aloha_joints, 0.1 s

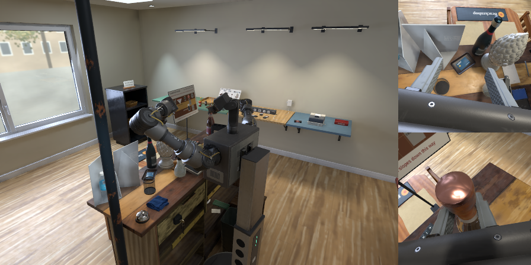R joints 116 60 -118 67 -47 -16 -58, 704 -675 304, 70 -38 -61, -47 -88 0, 32. L joints 148 43 -104 128 -72 5 -12, 506 230 461, 70 -14 -70, -19 -98 0, 70. Torso joints 909. Base. Camera -594 1109 1001, 58 -72 -38, -78 -63 0
[2.588, 0.748, -1.816, 2.241, -1.261, 0.085, -0.208, 0.64, 2.031, 1.042, -2.057, 1.172, -0.815, -0.276, -1.020, 0.29, 0.909, 0.000, 0.000, 0.000]

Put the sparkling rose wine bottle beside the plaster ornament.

[2.593, 0.757, -1.815, 2.250, -1.262, 0.087, -0.206, 0.64, 2.037, 1.021, -2.035, 1.220, -0.772, -0.193, -1.110, 0.00, 0.909, 0.000, 0.000, 0.000]
